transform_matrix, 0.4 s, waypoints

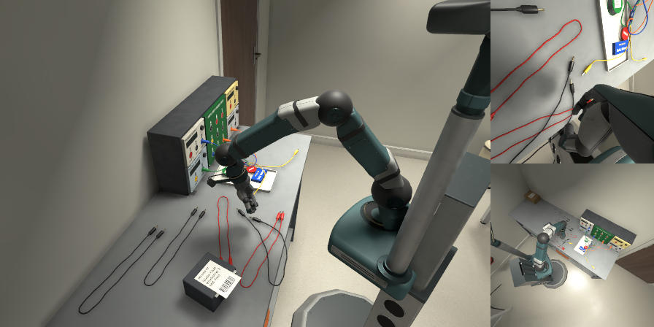R 378 284 105, -73 19 -66, 38 -69 -62, 12, tips 17 28 106, 17 66 108, 6 43 74. Base. Camera -149 820 857, 59 -56 -58, -68 -73 0
matrix: 0.568 0.380 -0.730 0.378 0.701 -0.689 0.186 0.284 -0.432 -0.618 -0.657 0.105; gripper: 0.012; thumb: 0.017 0.028 0.106; index: 0.017 0.066 0.108; middle: 0.006 0.043 0.074
base: 0.000 0.000 0.000

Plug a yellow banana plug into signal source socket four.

matrix: 0.752 -0.049 -0.657 0.432 0.217 -0.923 0.318 0.234 -0.622 -0.382 -0.684 0.091; thumb: 0.018 0.028 0.106; middle: 0.006 0.044 0.074
